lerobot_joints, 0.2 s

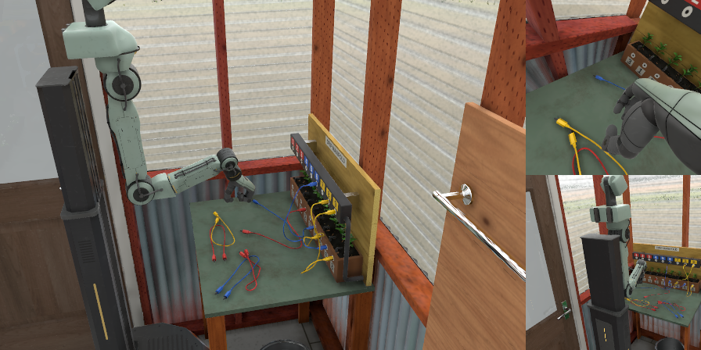R joints -6 -5 112 16 -87 -9, 451 126 110, -30 11 -95, 90 37 -24, 16, tips 22 32 129, 23 81 130, 8 53 89, -13 49 80. Torso joints 832. Base. Camera 235 -1622 1121, 17 88 -45, 98 -20 -2
{"j1.pos": -6.3, "j2.pos": -5.0, "j3.pos": 112.4, "j4.pos": 16.0, "j5.pos": -87.5, "j6.pos": -8.5, "grip.pos": 13, "thumb_x.pos": 21.7, "thumb_y.pos": 32.2, "thumb_z.pos": 128.6, "index_x.pos": 23.3, "index_y.pos": 81.1, "index_z.pos": 130.4, "middle_x.pos": 8.3, "middle_y.pos": 52.7, "middle_z.pos": 89.4, "ring_x.pos": -13.3, "ring_y.pos": 48.6, "ring_z.pos": 79.8, "t1.pos": 832.1, "forward.pos": 0.0, "left.pos": 0.0, "turn_left.pos": 0.0}

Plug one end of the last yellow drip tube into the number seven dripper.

{"j1.pos": -7.1, "j2.pos": -9.8, "j3.pos": 109.5, "j4.pos": 25.7, "j5.pos": -79.7, "j6.pos": -23.1, "grip.pos": 14, "thumb_x.pos": 21.8, "thumb_y.pos": 31.3, "thumb_z.pos": 128.7, "index_x.pos": 23.3, "index_y.pos": 81.1, "index_z.pos": 130.4, "middle_x.pos": 8.3, "middle_y.pos": 52.7, "middle_z.pos": 89.5, "ring_x.pos": -13.3, "ring_y.pos": 48.6, "ring_z.pos": 79.9, "t1.pos": 832.1, "forward.pos": 0.1, "left.pos": 0.0, "turn_left.pos": 0.0}
